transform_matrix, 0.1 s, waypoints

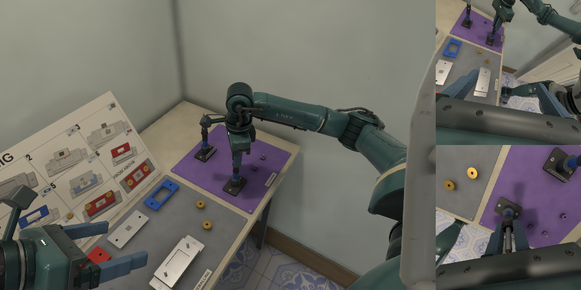R 450 -366 119, -1 -1 -100, 64 -77 0, 19. L 445 31 282, -27 -79 -55, -94 11 31, 110. Base. Camera 196 122 693, 40 -61 -69, -84 -54 0
right matrix: 0.770 0.638 -0.006 0.450 0.638 -0.770 -0.008 -0.366 -0.010 0.003 -1.000 0.119; gripper: 0.019
left matrix: 0.183 -0.944 -0.273 0.445 -0.607 0.110 -0.787 0.031 0.774 0.310 -0.553 0.282; gripper: 0.110
base: 0.000 0.000 0.000

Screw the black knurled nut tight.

right matrix: 0.764 0.645 -0.002 0.450 0.645 -0.764 -0.014 -0.366 -0.011 0.010 -1.000 0.120; gripper: 0.027
left matrix: 0.183 -0.944 -0.273 0.445 -0.607 0.110 -0.787 0.031 0.773 0.310 -0.553 0.282
base: 0.000 0.000 -0.001
